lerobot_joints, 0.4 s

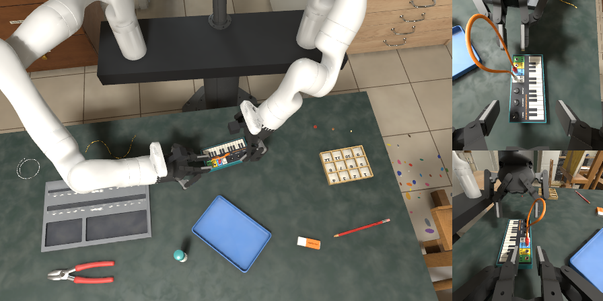R joints -29 74 -57 75 -7 60 105, 577 -98 870, -21 86 -47, 97 23 0, 27. L joints 6 39 -23 101 -23 27 73, 524 14 867, 11 -49 -87, -97 -23 0, 85. Camera 889 -64 1744, -37 4 -93, 8 100 1
{"right_j1.pos": -28.8, "right_j2.pos": 74.0, "right_j3.pos": -57.1, "right_j4.pos": 75.0, "right_j5.pos": -7.5, "right_j6.pos": 59.9, "right_j7.pos": 105.1, "right_grip.pos": 31, "left_j1.pos": 6.0, "left_j2.pos": 38.6, "left_j3.pos": -22.9, "left_j4.pos": 100.6, "left_j5.pos": -22.6, "left_j6.pos": 27.0, "left_j7.pos": 73.1, "left_grip.pos": 100}

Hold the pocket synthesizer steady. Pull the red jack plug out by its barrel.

{"right_j1.pos": -26.5, "right_j2.pos": 75.2, "right_j3.pos": -57.0, "right_j4.pos": 77.0, "right_j5.pos": -7.6, "right_j6.pos": 55.6, "right_j7.pos": 105.2, "right_grip.pos": 31, "left_j1.pos": 8.5, "left_j2.pos": 43.3, "left_j3.pos": -22.9, "left_j4.pos": 99.8, "left_j5.pos": -22.3, "left_j6.pos": 22.5, "left_j7.pos": 72.9, "left_grip.pos": 100}
